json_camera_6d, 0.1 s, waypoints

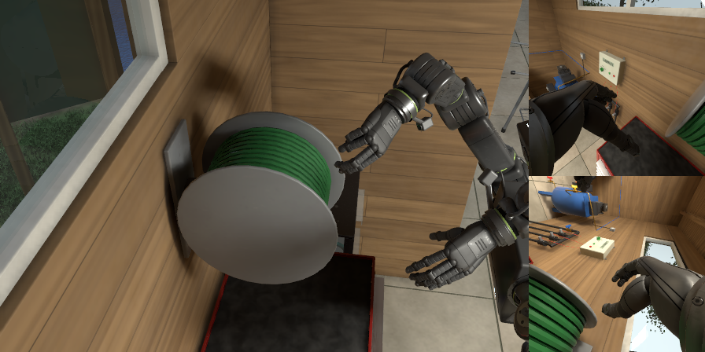R 141 -34 957, -79 39 48, -16 62 -77, 40, tips 12 12 105, 20 65 106, 5 65 105, -8 34 55, -18 33 50. L 280 136 943, -58 27 77, 57 -54 62, 81, tips 13 10 103, 18 -89 104, 3 -89 105, -11 -90 102, -24 -88 86. Camera 2278, -4 -77 -64
{"right": {"position": [0.141, -0.034, 0.957], "rotation": [0.596, 0.682, 0.424, -0.160, 0.618, -0.770], "gripper": 0.040, "thumb": [0.012, 0.012, 0.105], "index": [0.020, 0.065, 0.106], "middle": [0.005, 0.065, 0.105], "ring": [-0.008, 0.034, 0.055], "little": [-0.018, 0.033, 0.050]}, "left": {"position": [0.280, 0.136, 0.943], "rotation": [-0.582, -0.798, -0.160, 0.569, -0.540, 0.621], "gripper": 0.081, "thumb": [0.013, 0.010, 0.103], "index": [0.018, -0.089, 0.104], "middle": [0.003, -0.089, 0.105], "ring": [-0.011, -0.090, 0.102], "little": [-0.024, -0.088, 0.086]}}

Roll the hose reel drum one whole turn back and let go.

{"done": true}
